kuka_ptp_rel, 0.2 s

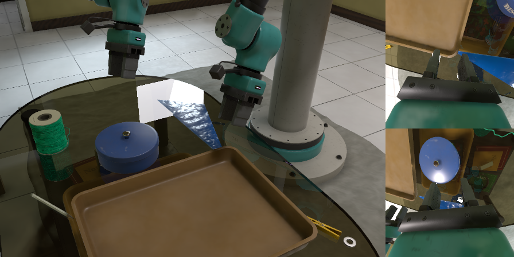R joints 7 76 70 141 -13 30, 768 -128 193, 40 14 -91, -4 -99 -17, 44. L joints 1 78 82 62 -20 88, 680 156 129, 47 2 -88, -31 -93 -18, 40. Camera 1299 557 592, -63 -54 -56, -65 76 0

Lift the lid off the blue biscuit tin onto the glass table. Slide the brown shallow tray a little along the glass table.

R: PTP_REL {A1 -1.93, A2 4.74, A3 -6.82, A4 -5.34, A5 -0.09, A6 5.93}
L: PTP_REL {A1 0.64, A2 3.59, A3 -7.59, A4 15.46, A5 1.24, A6 -19.04}
